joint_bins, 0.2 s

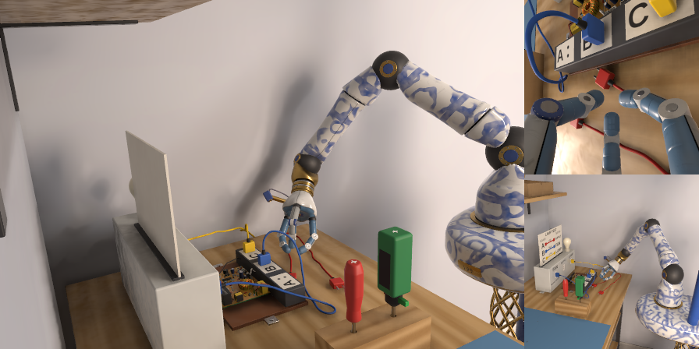R joints 58 50 12 96 52 56 45, 513 -238 54, 53 55 -64, -43 -47 -77, 19, tips 0 -18 147, 15 9 146, -15 9 146. Torso joints 526. Base. Camera 1015 659 520, -42 -87 -26, -89 45 -6

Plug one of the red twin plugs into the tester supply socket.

122 132 130 128 131 120 128 24 128 130 128 127 128 129 129 127 128 128 128 128 128
